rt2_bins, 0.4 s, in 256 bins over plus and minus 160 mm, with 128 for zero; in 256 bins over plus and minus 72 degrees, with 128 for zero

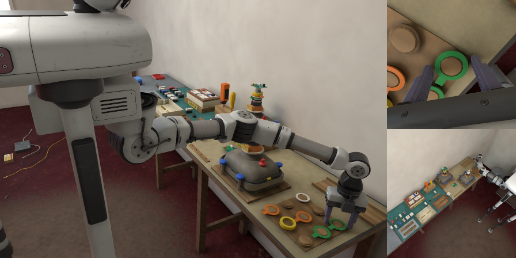R 849 -228 804, -1 0 -100, 72 -69 0, 62. Base. Camera 92 -627 1470, 41 80 -43, 89 -45 2

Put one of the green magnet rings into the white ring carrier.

0 128 128 128 128 128 128 167 128 128 128
